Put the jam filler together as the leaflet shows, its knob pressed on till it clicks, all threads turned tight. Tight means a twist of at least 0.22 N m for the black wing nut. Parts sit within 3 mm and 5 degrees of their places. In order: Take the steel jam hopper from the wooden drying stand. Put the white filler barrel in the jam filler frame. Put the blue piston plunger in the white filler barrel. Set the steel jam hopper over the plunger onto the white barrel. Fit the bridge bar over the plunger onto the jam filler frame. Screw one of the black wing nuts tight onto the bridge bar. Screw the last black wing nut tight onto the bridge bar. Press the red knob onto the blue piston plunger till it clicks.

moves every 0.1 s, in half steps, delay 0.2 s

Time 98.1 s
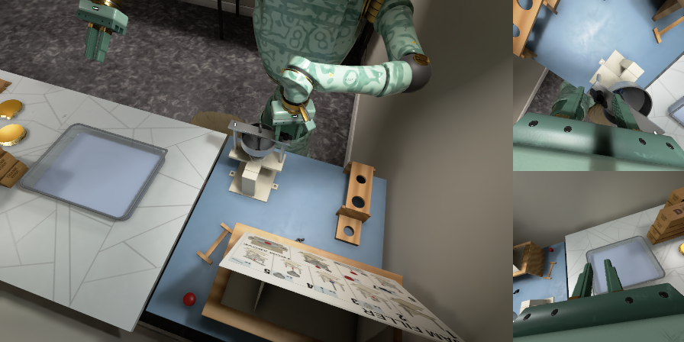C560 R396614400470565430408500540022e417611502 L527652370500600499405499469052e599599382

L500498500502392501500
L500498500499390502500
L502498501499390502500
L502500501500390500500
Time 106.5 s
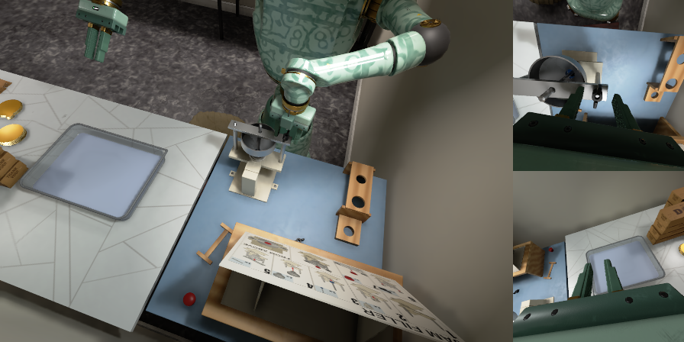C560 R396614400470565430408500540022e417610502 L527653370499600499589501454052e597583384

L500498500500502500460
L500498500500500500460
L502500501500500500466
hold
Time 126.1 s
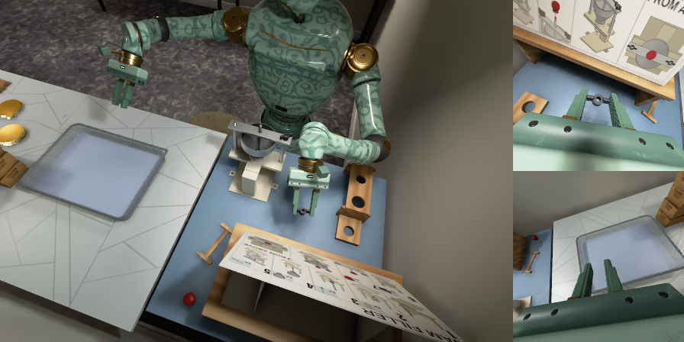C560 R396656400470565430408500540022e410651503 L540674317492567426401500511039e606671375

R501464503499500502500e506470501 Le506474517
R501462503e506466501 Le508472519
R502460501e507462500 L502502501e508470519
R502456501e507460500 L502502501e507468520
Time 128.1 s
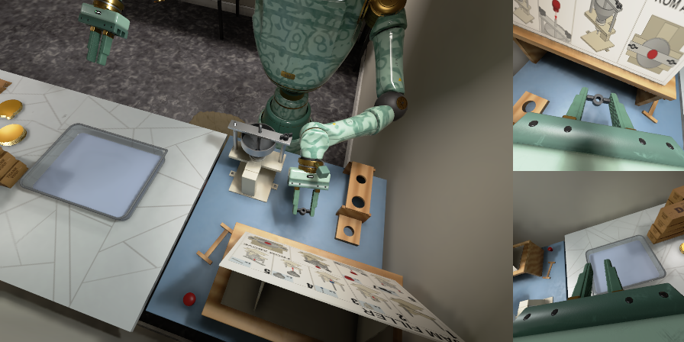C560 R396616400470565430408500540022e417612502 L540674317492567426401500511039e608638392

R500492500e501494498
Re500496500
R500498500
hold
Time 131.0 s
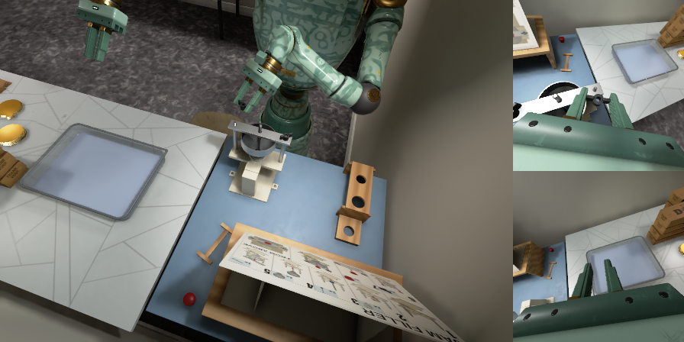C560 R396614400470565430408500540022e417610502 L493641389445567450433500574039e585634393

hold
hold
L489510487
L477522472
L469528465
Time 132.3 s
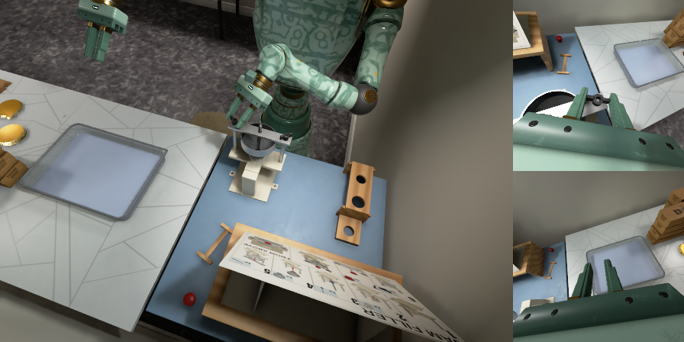C560 R396614400470565430408500540022e417610502 L487651381445567450433500574039e585636395

hold
L501504498500500500517
hold
hold
hold
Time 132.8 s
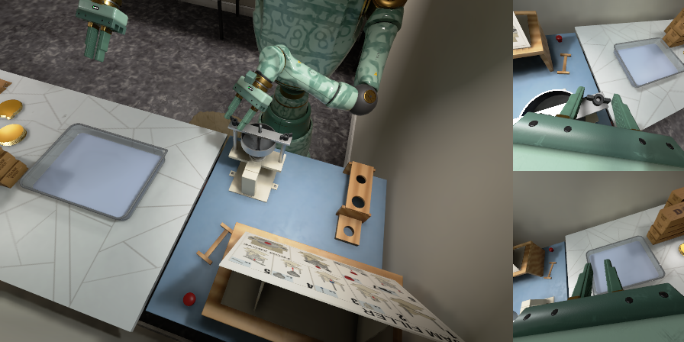C560 R396614400470565430408500540022e417610502 L487651381445567450433500574056e585636395

hold
L506492506
L514484511
L520476517
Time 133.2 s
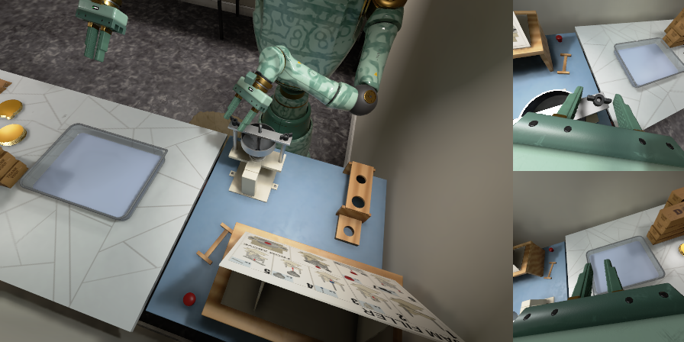C560 R396614400470565430408500540022e417610502 L487651381445567450433500574056e585636395

L523472521503500499500
L521476520512498488500
L517484515522498476500
L509490508525498470500
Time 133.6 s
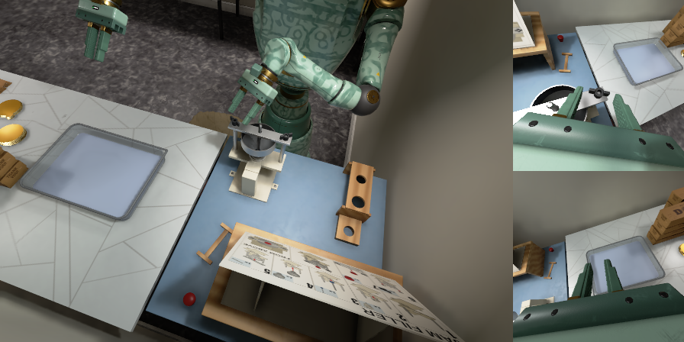C560 R396614400470565430408500540022e417610502 L492646385447570452433499574056e585635394

L504490505526500469500
L497490498529500466500
L492490490533498464500
L487490487535498461500
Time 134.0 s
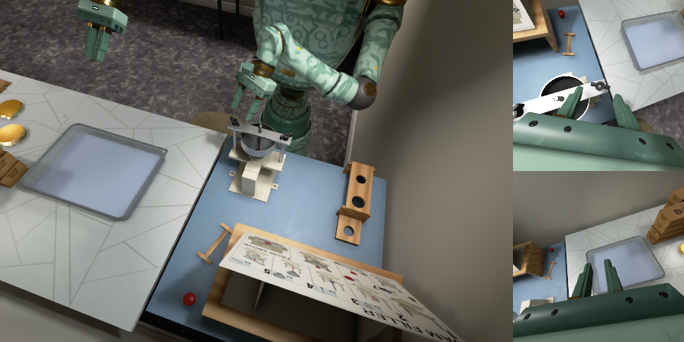C560 R396614400470565430408500540022e417610502 L492645386465588467432500574056e577625392

L486488489535498461500
L487488490531498467500
L491490492524498475500
L494494494517500482500
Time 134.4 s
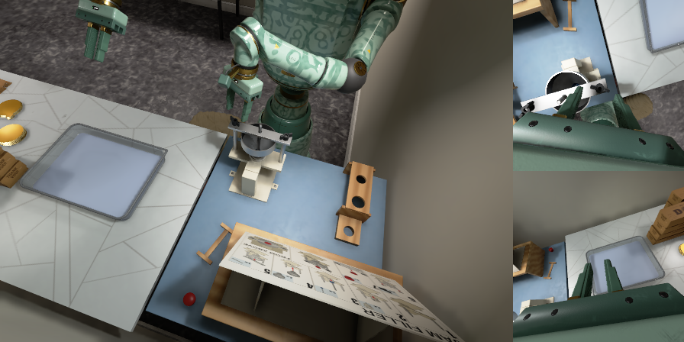C560 R396614400470565430408500540022e417610502 L489643384490599491432500573056e563610395

L498494496512500488500
hold
hold
L500500500
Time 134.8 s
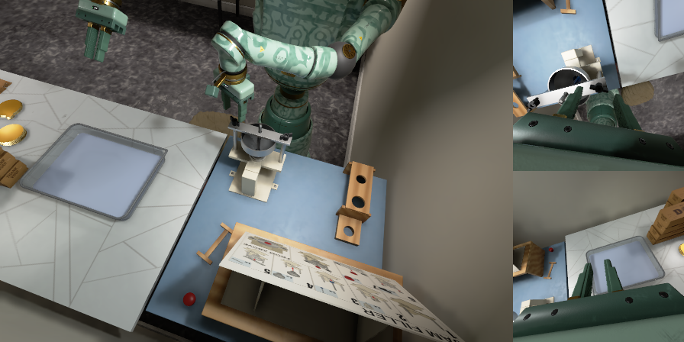C560 R396614400470565430408500540022e417610502 L488642383500600500432500573056e557606398

hold
hold
hold
hold
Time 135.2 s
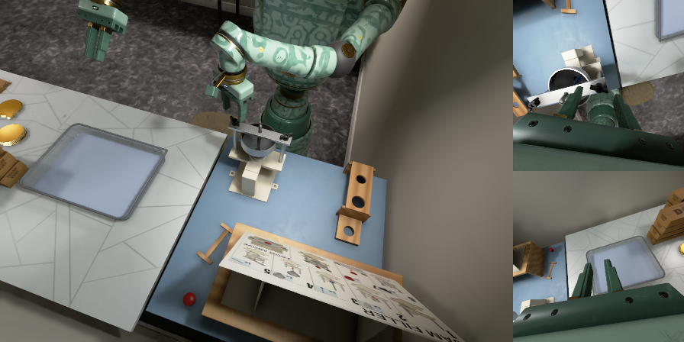C560 R396614400470565430408500540022e417610502 L488642383500600500432500573056e557605398

L504516505500500500496
L504532509500502500500
L502538508
L501536505
L502530504
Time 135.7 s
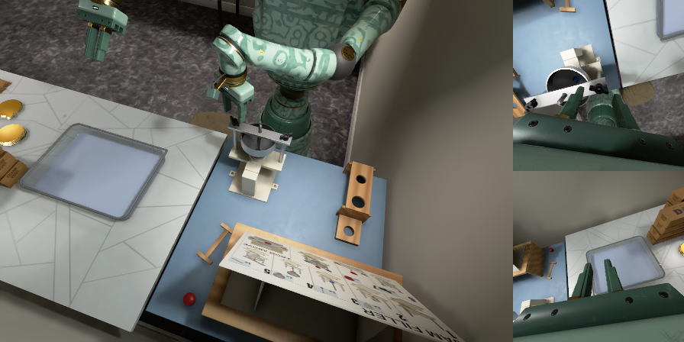C560 R396614400470565430408500540022e417610502 L488646384500600500432500574052e557609398

L502524501
hold
hold
hold
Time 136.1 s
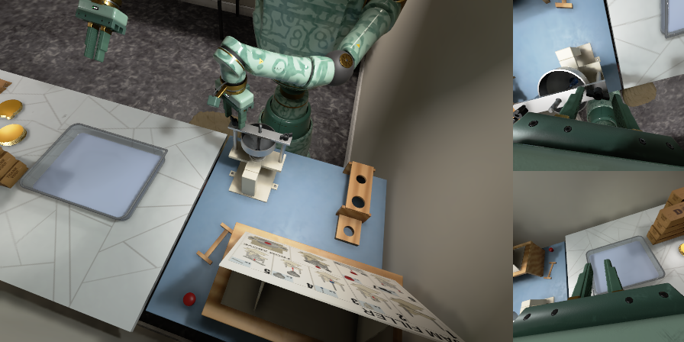C560 R396614400470565430408500540022e417610502 L489652384500600500432500574052e558612398

hold
L502500501500500500460
L502500501500500500460
L502500501500500500460
L499500502500500500490
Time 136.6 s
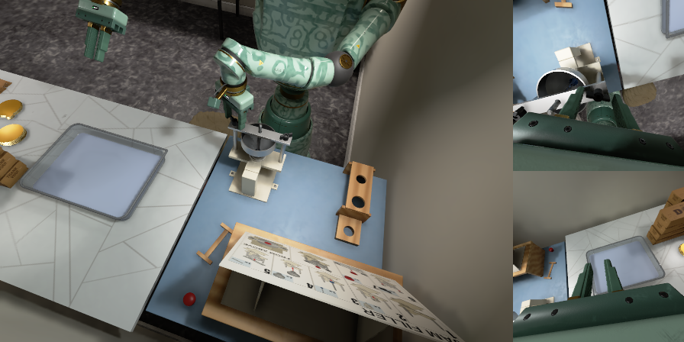C560 R396614400470565430408500540022e417610502 L489652384500600500432500574039e558612398

L499500502500502500490
L499502502500516500490
L499504502500534500500
L499504502500564500500
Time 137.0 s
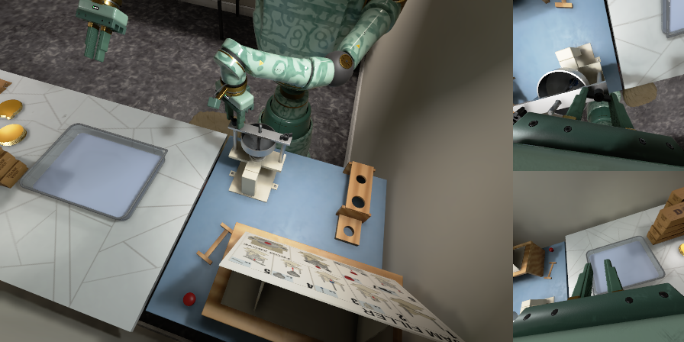C560 R396614400470565430408500540022e417610502 L489652384500600500433500575039e558612399

L499504502501590498500
L499504502501602498500
L498504503501602498500
L500504504501588498500
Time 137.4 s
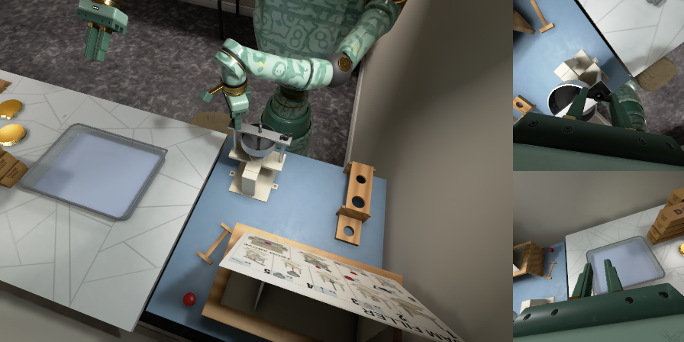C560 R396614400470565430408500540022e417610502 L489652384500600500477500597039e557614399

L499504506501568498500
L499504506501538498500
hold
hold
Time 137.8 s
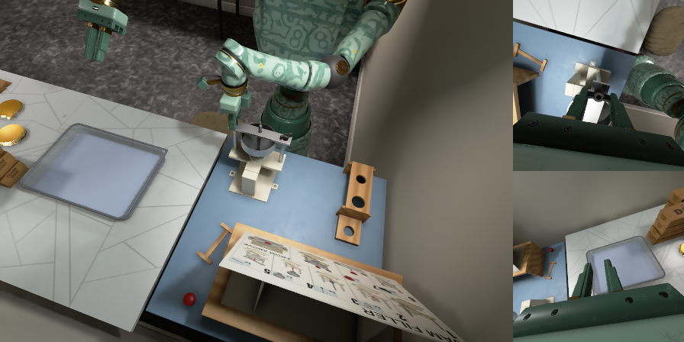C560 R396614399470565430408500540022e417610502 L489652383500600499533501594039e557617401

L499504506501502498513
hold
hold
L502500501500500500500
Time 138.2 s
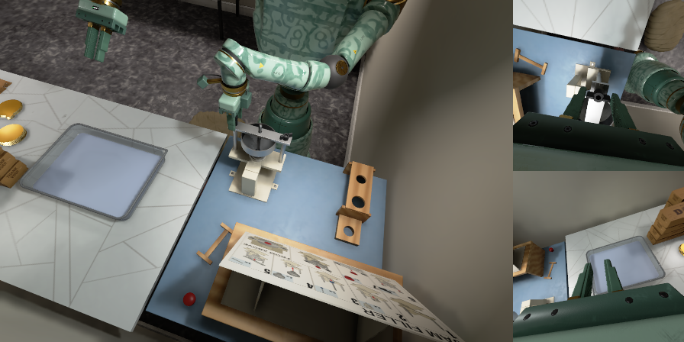C560 R396614400470565430408500540022e417610502 L489653384500600500535500594052e556617401

L502498501500498500500
L503496499500484500500
L501494498500466500500
L501496498500434500500
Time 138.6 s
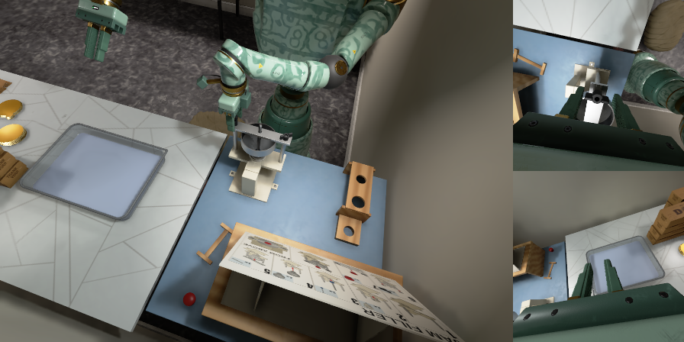C560 R396614400470565430408500540022e417610502 L489653384500600500531500595052e556617401

L501498498500406500500
L503498499499392502500
L502498501499390502500e507492492
L502498501498390499500
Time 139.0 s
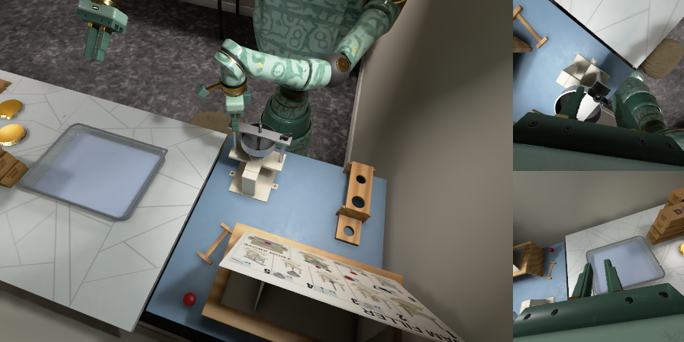C560 R396614400470565430408500540022e417610502 L489652384500600500472500596052e557614399

L502500501500390500500
L500500500499390502500
L500498500499390502500
L502498501500390500500
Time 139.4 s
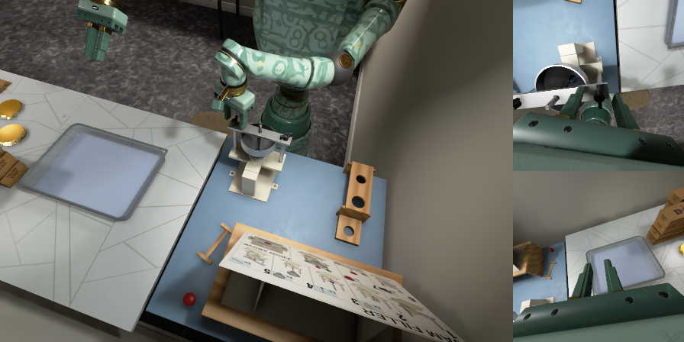C560 R396614400470565430408500540022e417610502 L489652384500600500417500556052e558612398

L502498501500390500500
L502500501498390499500
L502498501500390500500
L501498498500390500500
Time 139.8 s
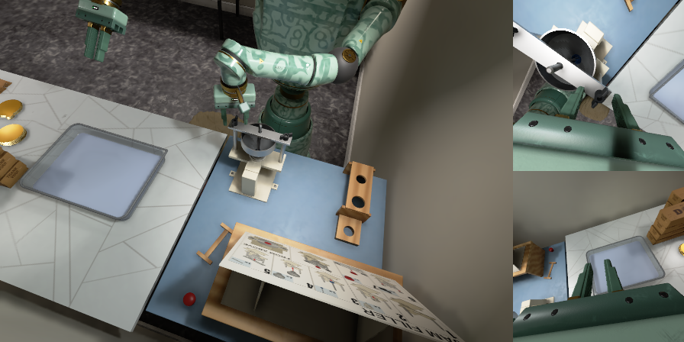C560 R396614400470565430408500540022e417610502 L489652384500600500404500471052e559607397

L501498498500390500500
L502500501500390500500
L502500501499390502500
L502498501497392501500
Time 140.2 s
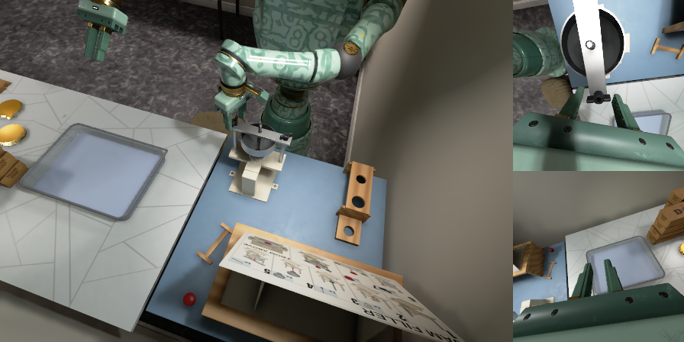C560 R396614400470565430408500540022e417610502 L489652384500600500445500416052e560604396

L500498500500392500500
L499498502500390500500
L502498501500390500500
L502498501500390500500
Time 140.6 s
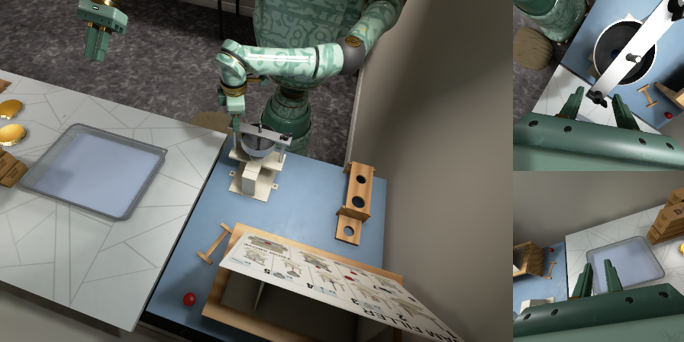C560 R396614400470565430408500540022e417610502 L489652383500600500521500402052e560600395

L502498501499394502500
L500500500499410502500
L500500500500434500500
L502500501500464500500
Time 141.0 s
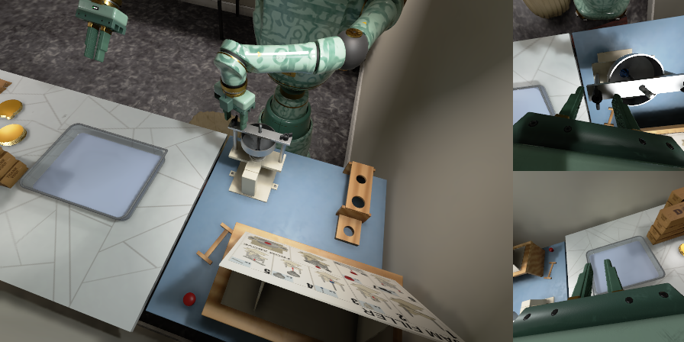C560 R396614400470565430408500540022e417610502 L489652384500600500586500450052e560595395

L502498501500486500500
hold
hold
L501498503500502500460
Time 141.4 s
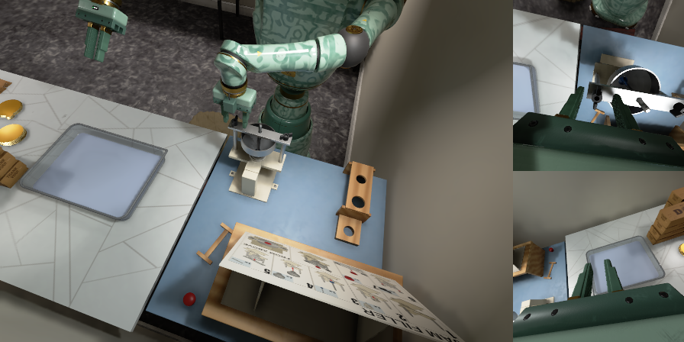C560 R396614400470565430408500540022e417610502 L489652384500600500594500465052e560594395

L501498503500502500460
L500498500500500500460
L501500498500500500478
hold
hold
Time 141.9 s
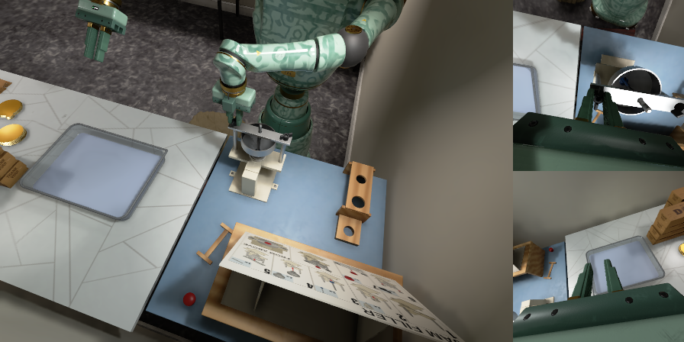C560 R395614400470565430408500540022e417610502 L488652384500600500593500465017e560594395

L504500498498502499500
L504500498498518499500
L504500498500542500500
L504500498500572500500
L504500498500596500500
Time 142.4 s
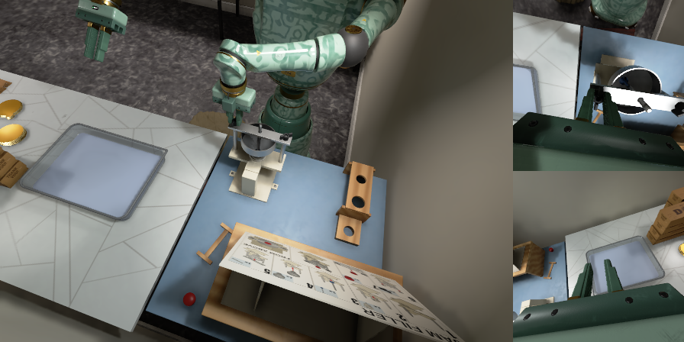C560 R396614400470565430408500540022e417610502 L488652384500600500592500460017e560594395

L504500498500606500500
L504500498500610500500
L503500499500610500500
L503500499501610498500
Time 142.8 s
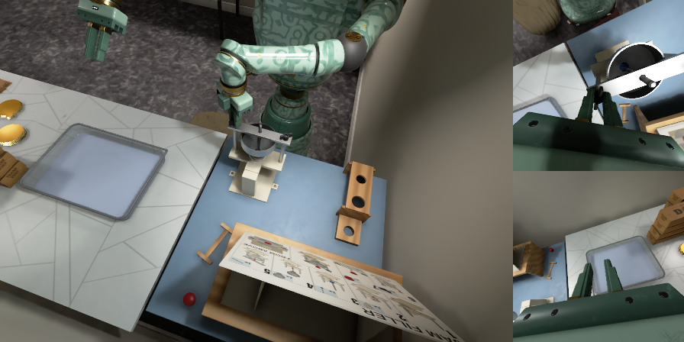C560 R396614400470565430408500540022e417610502 L488652384500600500552500415017e560598395

L503500499501608498500
L502500501501608498500
L502498501501610498500
L503498502501610498500
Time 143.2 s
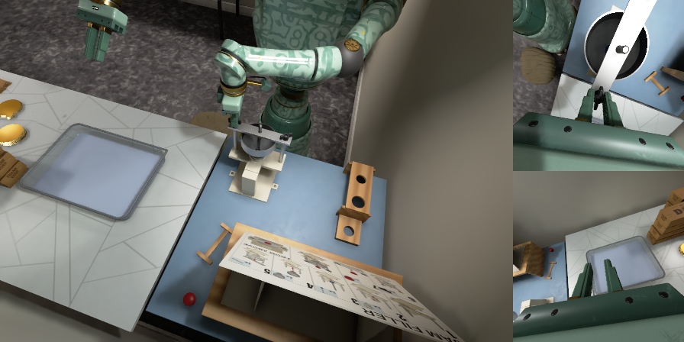C560 R396614400470565430408500540022e417610502 L489652384500600500476500403017e560603396

L503498502501610498500
L502498504501608498500
L502498504501608498500
L502498504501610498500
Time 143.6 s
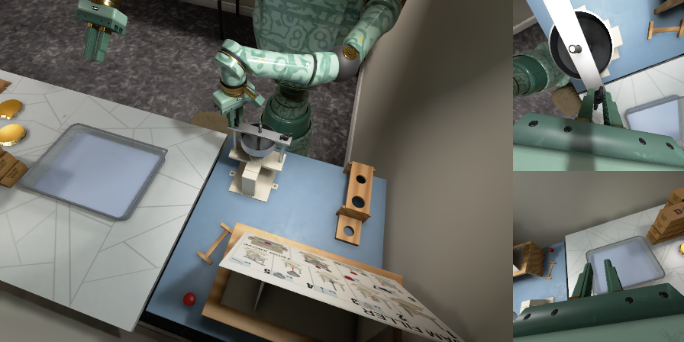C560 R395614400470565430408500540022e417610502 L488652383500600499410499457017e559608397

L504498505501610498500
L504498505502610497500
L504498505502610497500
L504498505501610498500
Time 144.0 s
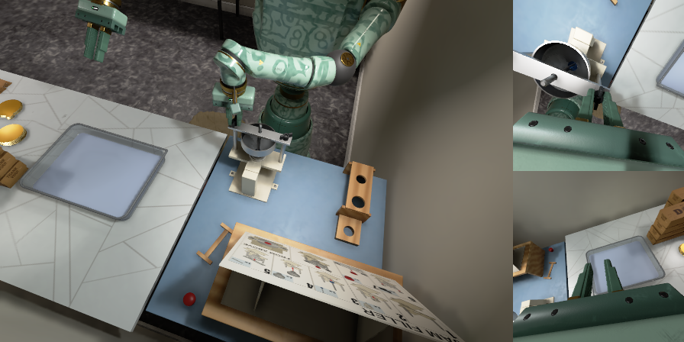C560 R395614399470565430408500540022e417610502 L488652383499600499403499523017e559611398

L505498503501608498500
L507498504501608498500
L507498504501610498500
L507498504501606498500
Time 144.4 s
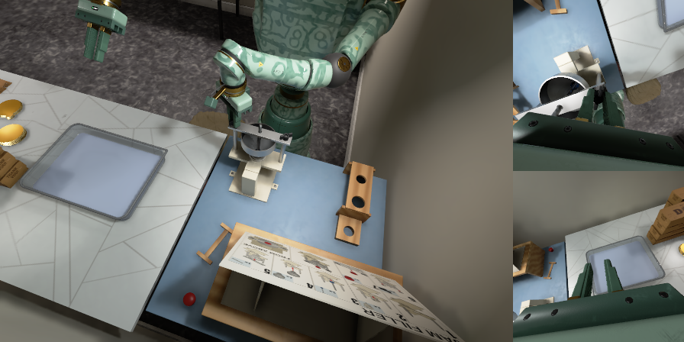C560 R395614400470565430408500540022e417610502 L488652383499600500448500585017e557614399

L505498503501588498500
L506498501499566497500
L506498501499538497500
hold
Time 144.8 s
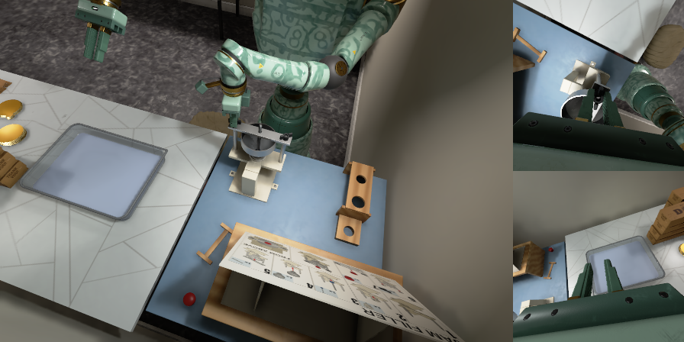C560 R395614400470565430408500540022e417610502 L488652384499600500517500598017e556617401

hold
hold
L506496501499500497535
hold
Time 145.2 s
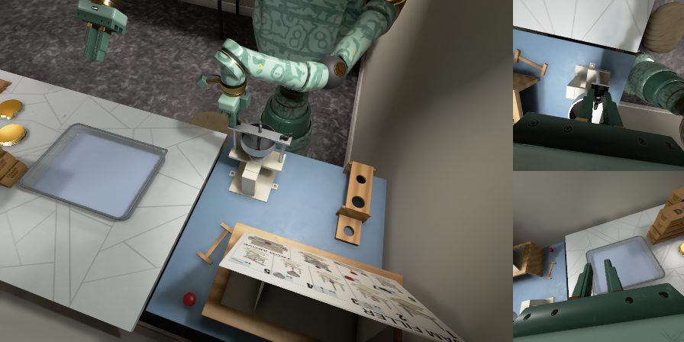C560 R395614400470565430408500540022e417610502 L488652384499600500534501594017e556618402

hold
L502500501
L499500502501490498500
L500500500500476500500
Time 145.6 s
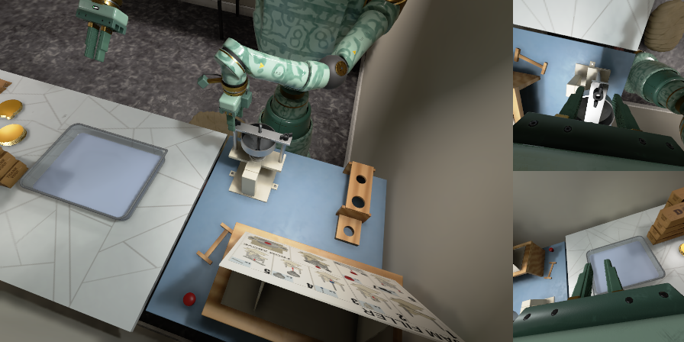C560 R396614400470565430408500540022e417610502 L489652384500600499534501594052e556618402

L500500500500450500500
L500500500500420500500
L500500500499400502500
L500498500499392502500
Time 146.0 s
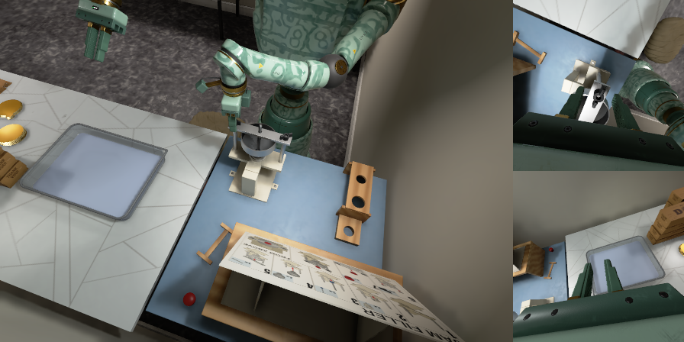C560 R396614400470565430408500540022e417610502 L489652384501600500500500600052e556616401

L502498501500390500500
L502498501500390500500
L502500501498392499500
L502500501497392501500
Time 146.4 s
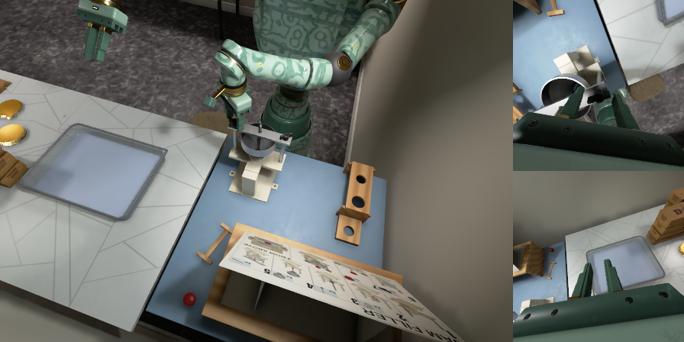C560 R396614400470565430408500540022e417610502 L488652383500600500437500578052e557614399

L500498500499392502500
L500498500499390502500
L502498501500390500500
L502500501500392500500
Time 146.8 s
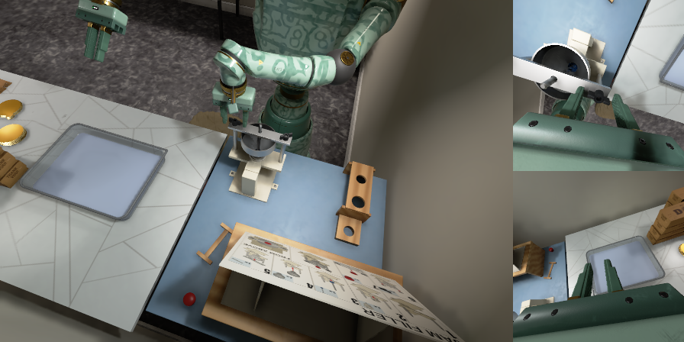C560 R396614400470565430408500540022e417610502 L488653383500600500401500511052e558610398

L502498501500392500500
L502498501500392500500
L500498500500390500500
L501500498500390500500
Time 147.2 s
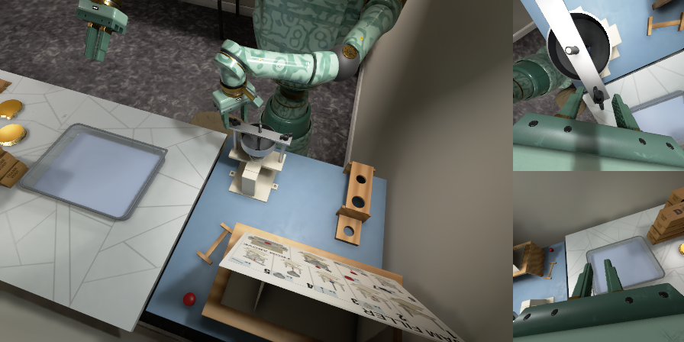C560 R396614400470565430408500540022e417610502 L489652384500600500428500430052e559605396

L502498501497392501500
L502498501497392501500
L502498501500392500500
L500500500502390501500
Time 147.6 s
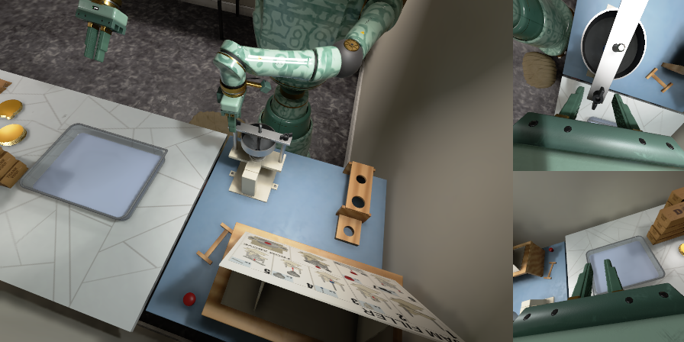C560 R396614400470565430408500540022e417610502 L488653384500600499489499401052e560603396

L500498500499390502500
L502498501497392501500
L502498501500402500500
L502500501500422500500
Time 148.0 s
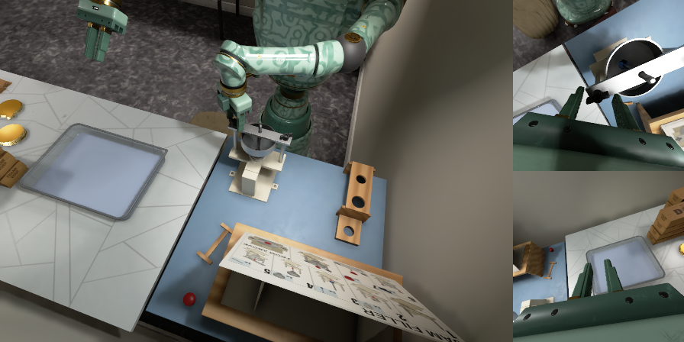C560 R396614400470565430408500540022e417610502 L488652383500600499570499428052e560597395

L500498500500448500500
hold
hold
L502500501500500500500
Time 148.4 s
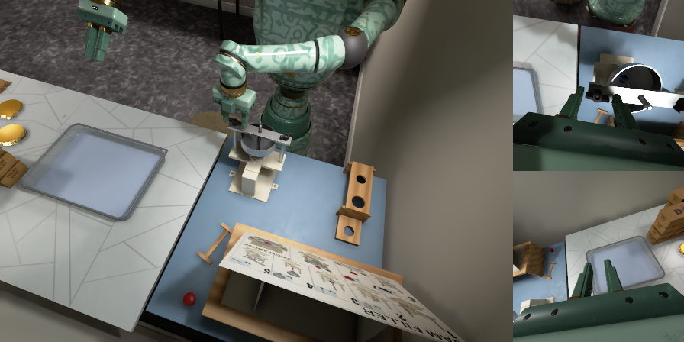C560 R396614400470565430408500540022e417610502 L488652383501600500592499462052e560595396

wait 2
L500498500500500500460
L502498501500500500460
L504498498500500500461
hold
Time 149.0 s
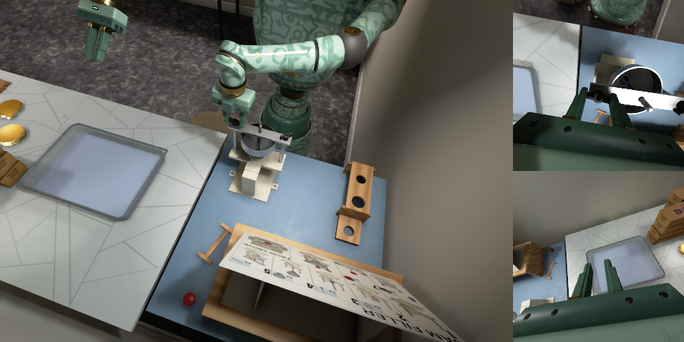C560 R395614400470565430408500540022e417610502 L488653384500600500592500462039e560595396

L503498499500510500500
L503498499500530500500
L503498499500556500500
L503498499500584500500
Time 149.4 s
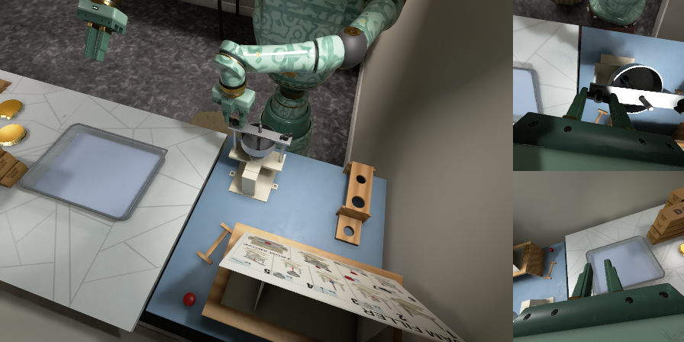C560 R396614400470565430408500540022e417610502 L488653384500600500589500454039e560596396

L503498499500602500500
L504498500500608500500
L504498500500608500500
L504498500501608498500
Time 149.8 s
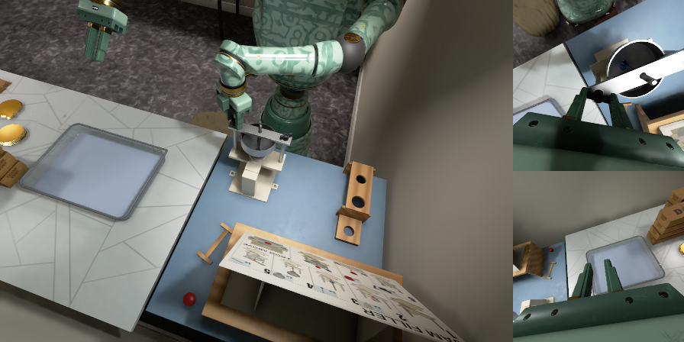C560 R396614400470565430408500540022e417610502 L488653384500600500541500409039e560600396

L503498499501608498500
L503498499503608499500
L503498499501608498500
L504498500501608498500
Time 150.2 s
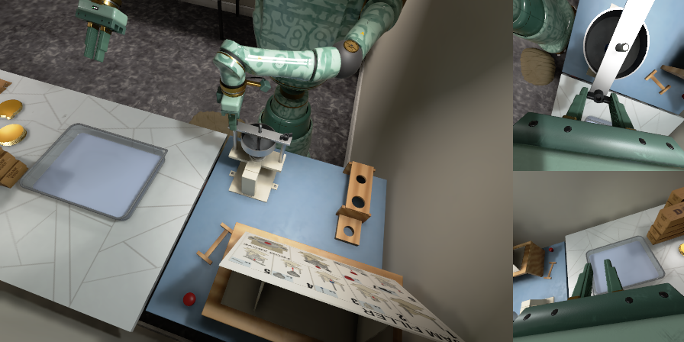C560 R396614400470565430408500540022e417610502 L488653384500600499465499406039e560604396

L503498499501608498500
L503496499501608498500
L503496499502608497500
L503496499502608497500
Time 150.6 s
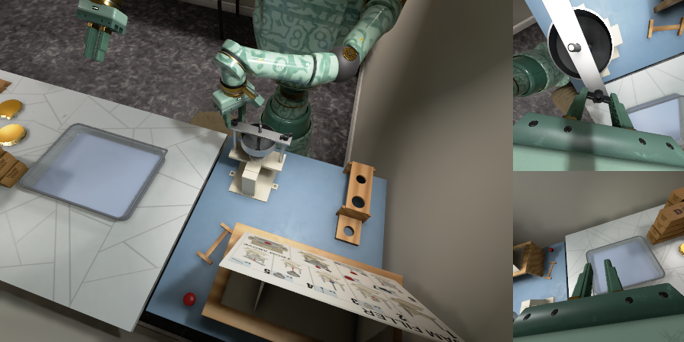C560 R396614400470565430408500540022e417610502 L488653384499600499410499457039e559608397

L503496499501608498500
L503496499501608498500
L503496499499608497500
L503496499499608497500
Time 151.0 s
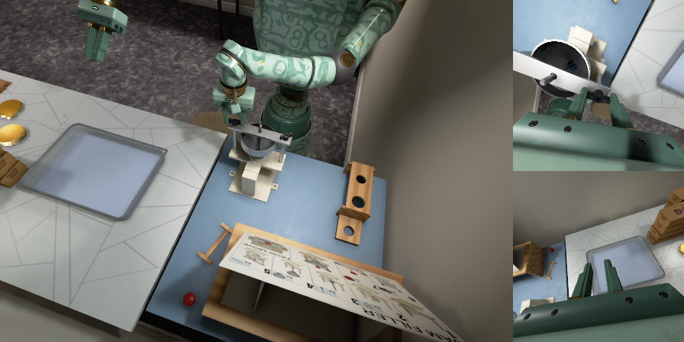C560 R396614400470565430408500540022e417610502 L488653384499600500406499533039e559612398

L503496499499608497500
L503496499499608497500
L502496501499608497500
L502496501499608497500
